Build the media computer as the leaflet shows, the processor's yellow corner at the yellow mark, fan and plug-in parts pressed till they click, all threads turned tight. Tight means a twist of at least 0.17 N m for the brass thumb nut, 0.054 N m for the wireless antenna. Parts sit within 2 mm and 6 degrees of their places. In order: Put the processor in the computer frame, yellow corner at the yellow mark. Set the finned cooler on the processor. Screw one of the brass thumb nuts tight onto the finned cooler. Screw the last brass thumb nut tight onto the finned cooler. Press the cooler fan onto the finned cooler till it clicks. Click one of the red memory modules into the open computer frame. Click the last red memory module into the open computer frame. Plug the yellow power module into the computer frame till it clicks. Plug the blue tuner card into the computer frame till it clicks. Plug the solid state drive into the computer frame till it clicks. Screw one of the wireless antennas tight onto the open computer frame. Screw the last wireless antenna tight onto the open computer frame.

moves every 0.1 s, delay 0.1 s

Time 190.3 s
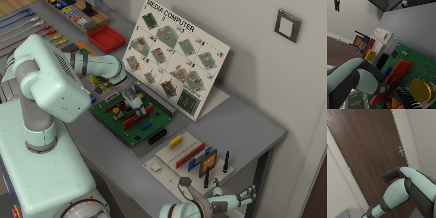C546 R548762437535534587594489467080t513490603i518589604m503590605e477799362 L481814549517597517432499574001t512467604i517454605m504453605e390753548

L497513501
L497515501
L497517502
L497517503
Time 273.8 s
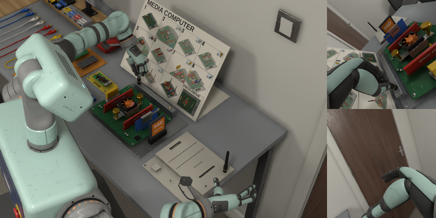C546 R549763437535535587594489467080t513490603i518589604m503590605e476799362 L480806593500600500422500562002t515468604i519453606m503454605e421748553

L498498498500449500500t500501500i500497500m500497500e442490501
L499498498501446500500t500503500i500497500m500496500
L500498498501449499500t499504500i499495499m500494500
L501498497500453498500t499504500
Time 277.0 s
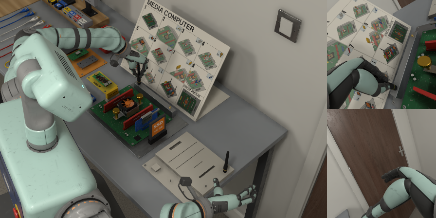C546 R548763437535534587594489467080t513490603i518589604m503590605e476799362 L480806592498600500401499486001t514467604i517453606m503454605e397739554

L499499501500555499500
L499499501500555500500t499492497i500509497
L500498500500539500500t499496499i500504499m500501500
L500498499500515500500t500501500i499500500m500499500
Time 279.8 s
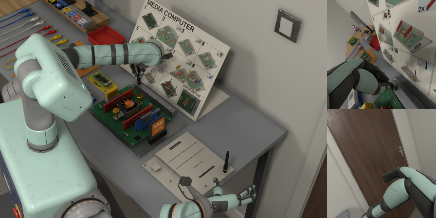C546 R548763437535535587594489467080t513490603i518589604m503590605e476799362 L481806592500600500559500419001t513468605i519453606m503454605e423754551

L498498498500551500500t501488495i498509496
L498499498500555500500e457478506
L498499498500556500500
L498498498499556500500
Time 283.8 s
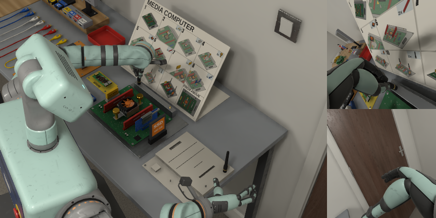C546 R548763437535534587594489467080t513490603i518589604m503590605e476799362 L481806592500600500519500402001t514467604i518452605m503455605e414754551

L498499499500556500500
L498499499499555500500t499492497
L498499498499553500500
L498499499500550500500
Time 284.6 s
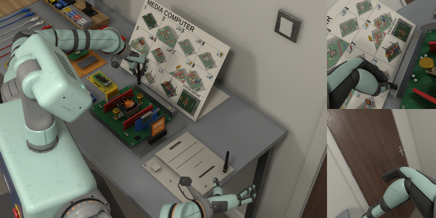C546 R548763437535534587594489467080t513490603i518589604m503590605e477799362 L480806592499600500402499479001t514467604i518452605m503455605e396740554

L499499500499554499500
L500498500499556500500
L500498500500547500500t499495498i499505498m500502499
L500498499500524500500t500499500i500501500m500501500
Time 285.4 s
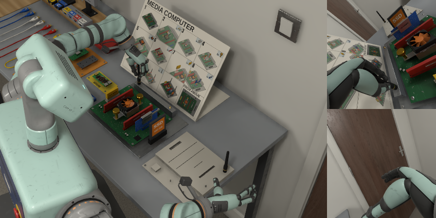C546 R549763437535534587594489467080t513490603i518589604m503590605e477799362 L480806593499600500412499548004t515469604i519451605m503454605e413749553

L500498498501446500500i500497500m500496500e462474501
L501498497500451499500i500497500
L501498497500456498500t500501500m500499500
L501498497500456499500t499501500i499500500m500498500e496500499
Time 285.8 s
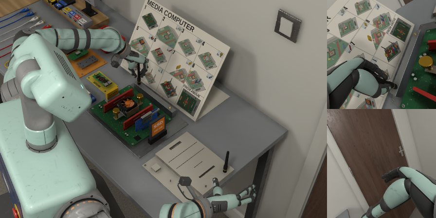C546 R548762437535534587594489467080t513490603i518589604m503590605e477799362 L480806592498600500407498464010t514470604i519447606m503449605e397740554

L501498498500454499500t499502500
L500498500501450499500t499502500
L501497500501447499500
L501497500501445500500t499502500
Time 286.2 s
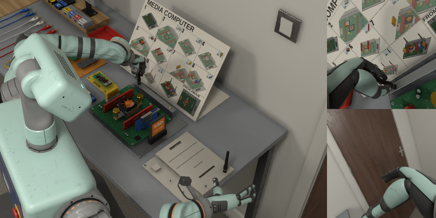C546 R548762437535534587594489467080t513490603i518589604m503590605e477799362 L480806592500600499453499412012t513472604i518447606m503448605e397743554

L501497500501445501500
L501497500501445501500t499497501i500506500m500505500
L501498499500445501500
L500498498500457502500t500496500i500506500m500505500
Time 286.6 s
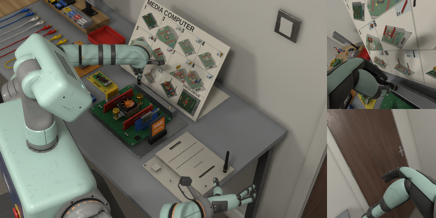C546 R548763437535535587594489467080t513490603i518589604m503590605e476799362 L480806592502600500524499403012t513473604i518448606m503448605e413753552

L500498498500479502500t500494500i500505500m501505500
L499498498500494501500t500494500i499501499m501505500
Lt500496500m500500499
Lt500495498i499507498m500502498
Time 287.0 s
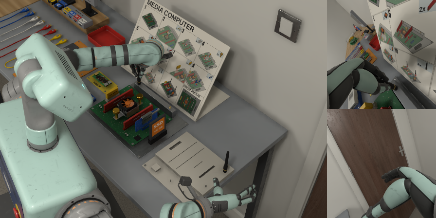C546 R548763437535534587594489467080t513490603i518589604m503590605e476799362 L481806592501600500560500420003t513468605i518452606m504453606e423756550

Lt501491496i499511497m500504498
Lt501488495i499514496m500506498
L499499498500512500500i499512495
L499499498500533500500
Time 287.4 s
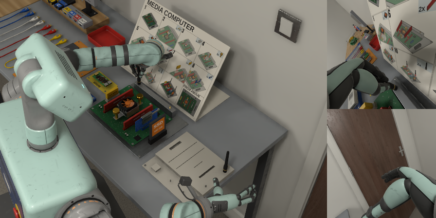C546 R548763437535535587594489467080t513490603i518589604m503590605e476799362 L481806592500600500558500418001t513467604i518453606m503454605e424756550

L498498498500549500500i499510496m501504498
L497498498499555500500m501503498
L497499498499556501500e458476505
L498499498500556501500
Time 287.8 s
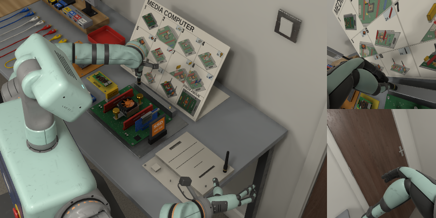C546 R548762437535534587594489467080t513490603i518589604m503590605e476799362 L480806592500600500490500401001t513467604i518453606m503454605e407751552

L498499498500554500500
L498499498499552500500
L498499499499550500500t498490496
L498498500500546499500
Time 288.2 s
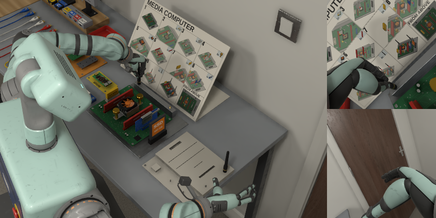C546 R548762437535534587594489467080t513490603i518589604m503590605e476799362 L480806592499600499421499439000t516465604i518452606m503455604e396741554

L499498500501544499500t495492497
L499498501500547500500
L499498501500553500500i499514495m500500501
L500498500500556499500t492493497i499513495m500499501
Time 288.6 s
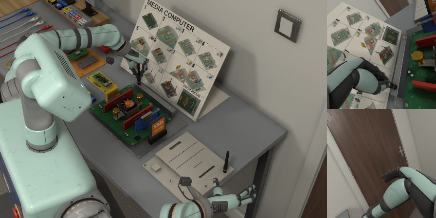C546 R548763437535534587594489467080t513490603i518589604m503590605e476799362 L479806592499600500400499505000t517464604i518451607m503458603e399744553

L501498500500555500500i499514494m500498501
L501497499500539500500
L501497499500517500500t496494497i498511496m500498500
hold
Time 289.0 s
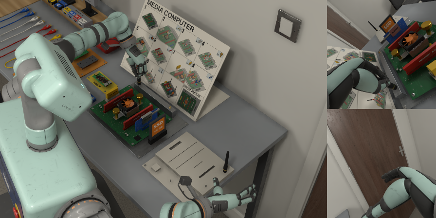C546 R549763438535535587594489467080t513490603i518589604m503590605e476799362 L480806593501600500424501565000t519462603i519454606m503460603e421749553

hold
hold
L500497498501499501500t494498499i499509497m500495502
Lt494508501i500500498m500489502
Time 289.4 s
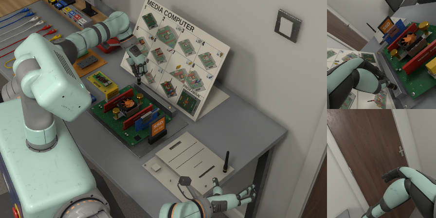C546 R548762437535534587594489467080t513490603i518589604m503590605e476799362 L479806593500600500425501566000t520461602i518452606m503460602e423748553

L500497498501496500500t493516502i500492499m500483503
L500500498505483497500t493517502i500490499m500482503
L499503497509469495500t495514501i499490500m500486502
L497504496511462495500t499506500i500495500m500495500
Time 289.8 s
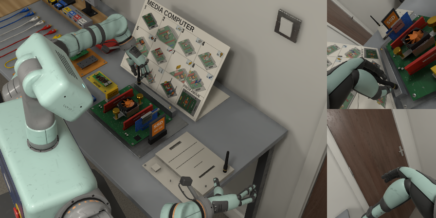C546 R549763437535535587594489467080t513490603i518589604m503590605e476799362 L480807593501600503418499557015t514474604i518446605m503446605e415749553

L498504496513461496500i500499500m500499500
L500504496513462498500m500501500
L502505494512464499500t500499500e486493499
L504505494511464500500e497517494
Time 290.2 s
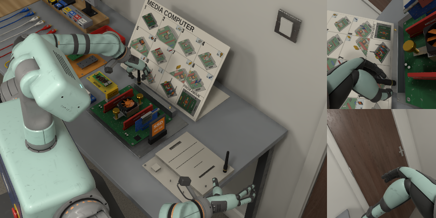C546 R548762437535534587594488467080t513490603i518589604m503590605e476799362 L479810592497597524400497496026t513480604i518442605m503441605e396744553

L504504497512463501500
L502501500510473501500
hold
L499497499501497501500
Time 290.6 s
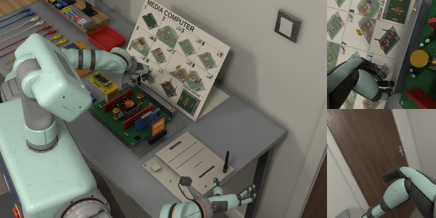C546 R548763437535535587594489467080t513490603i518589604m503590605e476799362 L480812592483593533411500454025t513479604i518442605m503441605e397753550

L499498499i500501500m500502500
L500498499500499500500t500496500i500505500m500505500
hold
L500498499500499500500t500496500i500505500m500505500
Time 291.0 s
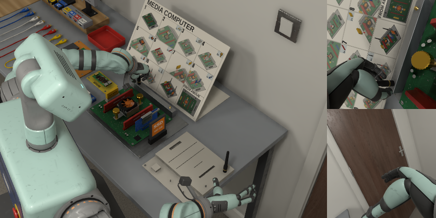C546 R548763437535534587594489467080t513490603i518589604m503590605e476799362 L480812592482593533412500453022t513478604i518443605m503443605e397754550

Lt500497500i500505500m500505500
L499498499501499500500t500497500i500505500m500505500
Lt500497500i500505500m500505500
L500499499500499500500t500496500i500500499m500505500
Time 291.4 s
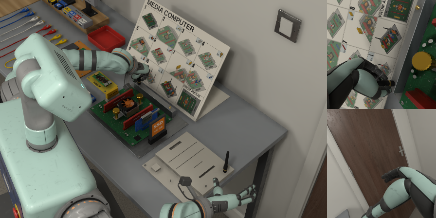C546 R548763437535535587594489467080t513490603i518589604m503590605e476799362 L480811592482593533413500451011t513474604i518449606m503450605e397754550

L500499499500498500500t500496500i500500499m500501499
L499498498t500499500i500503499m500501499
L499498498500500500500t501493497i499509498m500503498
L499498499500511500500t501488495i499512496m501506497
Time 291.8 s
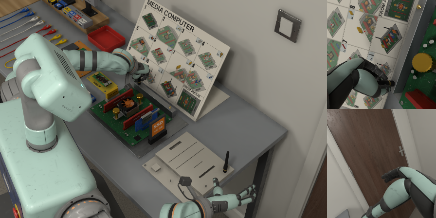C546 R548763437535534587594489467080t513490603i518589604m503590605e476799362 L480812592481593533414500450009t513472605i518449605m503451605e398755549

L498498498500525500500t501486495i499513496m501507497
L496498498500533500500t502484494i499513495m501507497
L496499498499535500500t501483493i499514494
L497499498499534500500m500507497
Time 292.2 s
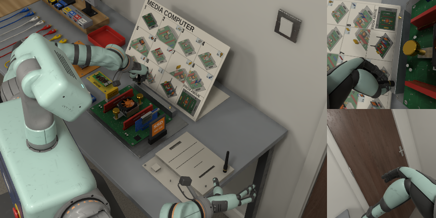C546 R548762437535534587594489467080t513490603i518589604m503590605e476799362 L480812592494593537401500485005t515469603i518451606m504453605e394748551

L497498500500533500500t499485494i499515494
L497498501501533500500
L498498501501534500500t496487495
L498498501500535500500
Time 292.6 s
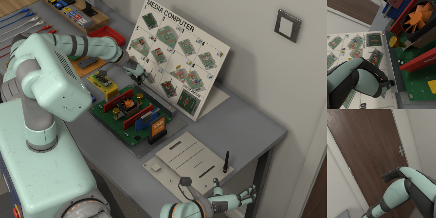C546 R548763437535534587594489467080t513490603i518589604m503590605e476799362 L480812592512593535406499535003t518468603i518450606m503454605e395742553

L498498500500535499500
L499498500500535499500t493488495i499517493
L499498501500534500500
L500498500501524500500t491489496
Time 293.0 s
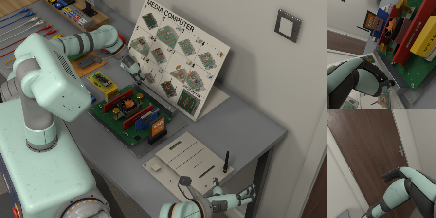C546 R548762437535535587594489467080t513490603i518589604m503590605e476799362 L480812592529593523437501577001t519466602i518450606m503455605e403751552

L500498499501510501500t489491496i499518492
hold
Lt487491496
Lt492492497
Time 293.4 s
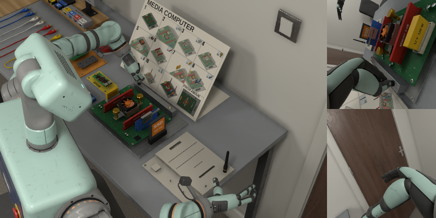C546 R548763437535534587594489467080t513490603i518589604m503590605e476799362 L480812592532593519449500586000t520465602i515450606m503456605e411752552

Lt495496499i501508498m501502499
Lt501500500i501499500m500501500
Lt500501500i500498500m500499500
Lt499502500i500498500m500499499
L500498499t498503500i499498500m500498499
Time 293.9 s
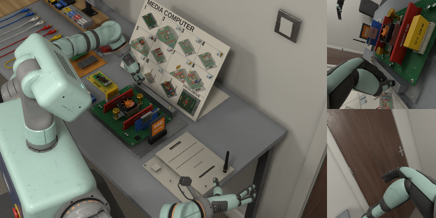C546 R548763437535535587594489467080t513490603i518589604m503590605e476799362 L480811592532593519449500586003t522466602i516448606m503454606e411752552

Lt498504500i499497499m500497499
Lt495512502i501494500m500488500
Lt492514502i502496500m500487500
Lt493510502m501492500
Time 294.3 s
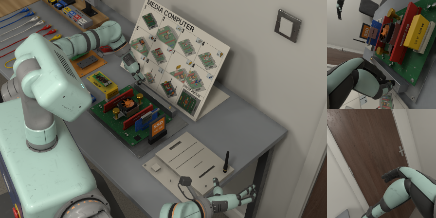C546 R548763437535534587594489467080t513490603i518589604m503590605e476799362 L480811593532593519449500586017t518474603i516443606m503446605e411752552

Lt496502501m501499501
Lm501501500
Lm500501500
hold
L499497499
L499489498
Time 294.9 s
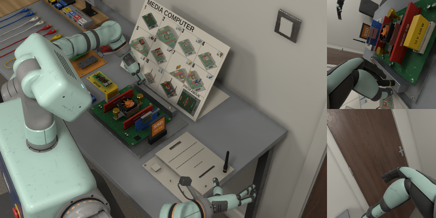C546 R548763437535534587594489467080t513490603i518589604m503590605e476799362 L480811593532593519449500586024t513479605i517442606m503442605e411752552

L500477498
L500463499
L500451498i501500500
L502452494499499500500
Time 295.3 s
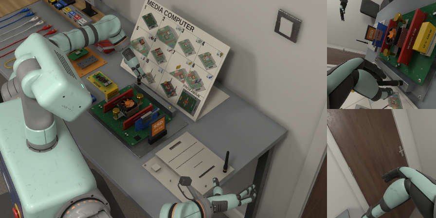C546 R548763437535534587594489467080t513490603i518589604m503590605e476799362 L480805592532593519449500586024t513479605i517442606m503442605e408747554

L506459489499497500500e490478505
L514472480498493500500e490483503
L523486469496490501500m500501500
L529495461495487501500
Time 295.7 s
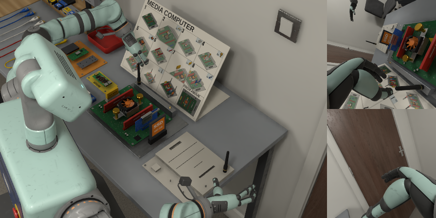C546 R548763437535535587594489467080t513490603i518589604m503590605e476799362 L483786588530593520444500583024t513479605i518442606m503442605e403738555

L532499457495485501500
L533500455495484501500
L534500454495484501500
L534500455495485501500
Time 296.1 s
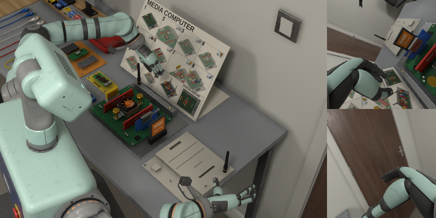C546 R548763437535535587594489467080t513490603i518589604m503590605e476799362 L494785573524595520429503571024t513479605i518442606m503443605e403737556

L534500455495485501500i500501499
L534500455495484501500
L534499455495484502500
L534499455495484502500
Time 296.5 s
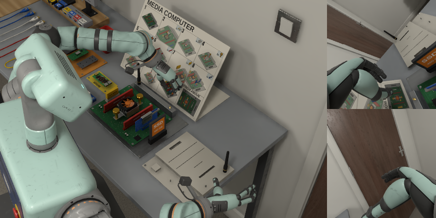C546 R548763437535535587594489467080t513490603i518589604m503590605e476799362 L511786551516597517413506549023t513479605i518443605m503443605e412738556

L533500455495484501500
L533500455495484501500
L533500456495484502500
L533500456495484502500
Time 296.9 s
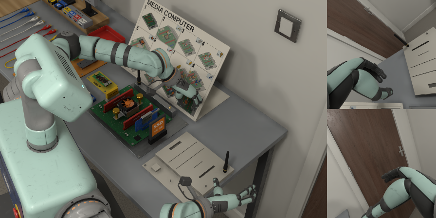C546 R548763437535535587594489467080t513490603i518589604m503590605e476799362 L525787531509599513404505526023t513479605i518443605m503443605e429743553

L532500456495484501500
L532500456495484501500
L532500456495484501500
L531501457495484501500
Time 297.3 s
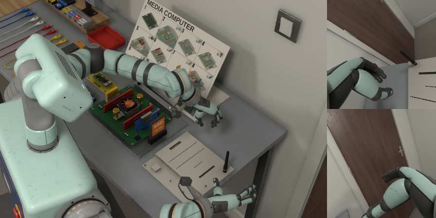C546 R548763437535535587594489467080t513490603i518589604m503590605e476799362 L540788511503600507400503502023t513479605i518443605m503443605e449748544

L529504460496485501500
L522508470497489501500
L512513483498494501500
L503511494499497500500
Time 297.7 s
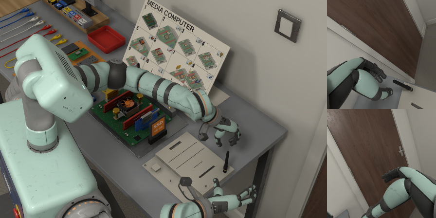C546 R549763437535534587594489467080t513490603i518589604m503590605e476799362 L552790494500600502402500481023t513479605i518443605m503443605e466751529

L499504499t499499500
hold
hold
hold
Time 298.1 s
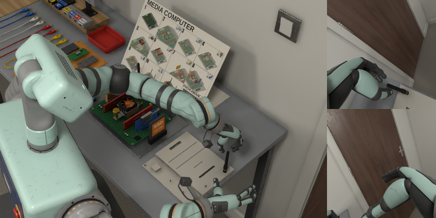C546 R548763437535534587594489467080t513490603i518589604m503590605e476799362 L553793492500600501402500478023t513478605i518443605m503443605e467752527

hold
L499499501
hold
hold
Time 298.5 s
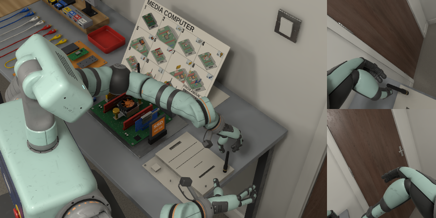C546 R549763437535534587594489467080t513490603i518589604m503590605e476799362 L553794493500600501402500478022t512478605i518443605m503443605e467752527

L499506501
L499514500499500500500
L499520500
L499523500
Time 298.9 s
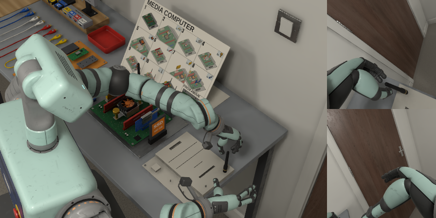C546 R548763437535534587594489467080t513490603i518589604m503590605e476799362 L553797493500600500402500478022t512478605i518443605m503443605e466754527

L499521500500501499500
L499517500
L499514499
L499513500t500497500i500501500m500502500
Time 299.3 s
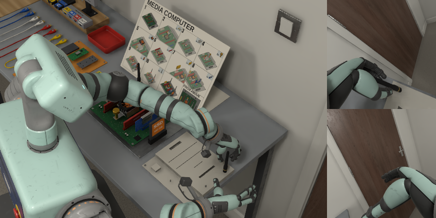C546 R549763437535534587594489467080t513490603i518589604m503590605e476799362 L554806493500600500402500479022t512478605i518443605m503443605e465758525

L499507500t500495500i500503500m500505500
Lt500495500
Lt500495500i500503500m500505500
Lt500495500i500503500m500505500
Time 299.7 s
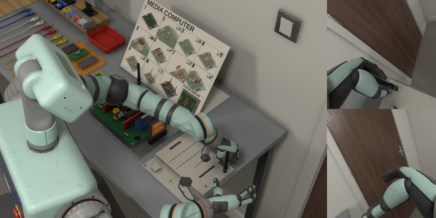C546 R549763437535534587594489467080t513490603i518589604m503590605e476799362 L553810493500600500402500479015t512474605i518446605m503447605e465760524

Lt500495500i500503500m500505500
Lt500495500i500504500m500505500
Lt500495500m500505500
Lt500499500i500504501m500505500
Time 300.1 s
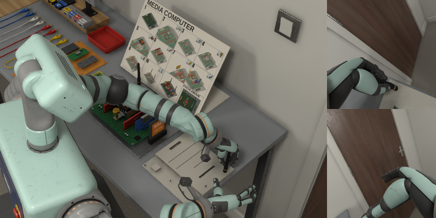C546 R548763437535534587594489467080t513490603i518589604m503590605e476799362 L553810493500600500402500479005t513469605i518449605m503452605e465760524

Lt500496499i500501500m500501500
Lt501492497i499503499m500501499
Lt501487495i499505497m500502498
hold
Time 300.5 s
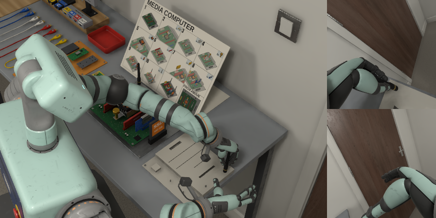C546 R548763437535534587594489467080t513490603i518589604m503590605e476799362 L553810493500600500402500479003t513468605i518450606m503454606e465760524

L499497500t500494498i500505498
L499490500
L497482502500498500500
L491480511500491500500m501502499e497492510
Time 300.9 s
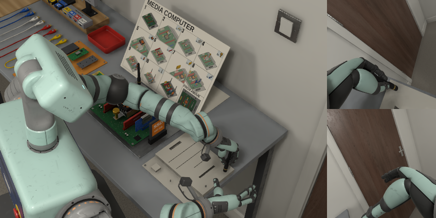C546 R549763437535534587594489467080t513490603i518589604m503590605e476799362 L554809493500600500402500479001t513466604i518449605m503454605e465759524

L484482523500484500500
L477486533500477500500
L471490541500471500500t500492497i499506498
L469493545500468500500t500491497i499507498m500503499
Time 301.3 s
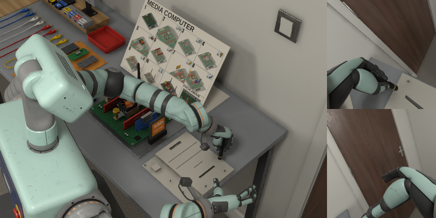C546 R549763437535534587594489467080t513490603i518589604m503590605e476799362 L548802502501600500409500458002t513466604i518450605m504454605e461758530

L469495545500467501500m500503498
L469495544500467501500e484502510
L469496544501468501500e485501510
L469496545501468501500e486502508
